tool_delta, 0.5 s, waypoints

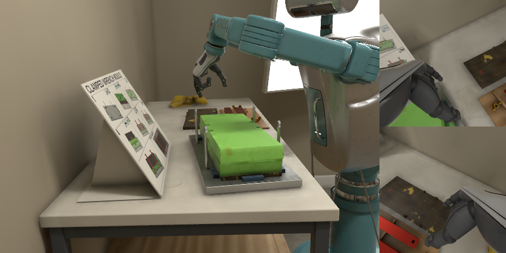R 84 160 1616, 32 87 -37, -94 35 2, 56, tips 16 1 125, 15 99 126, 6 44 72. L 70 158 1183, 35 88 33, 93 -36 -2, 53, tips 15 0 124, 15 -94 126, 6 -44 75. Base. Camera 1136, -1 24 97, 100 5 0

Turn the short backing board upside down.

R395471492509500507501t500500500i500502499m500500500 L584516558489499499499t500500500i500500500m500500499
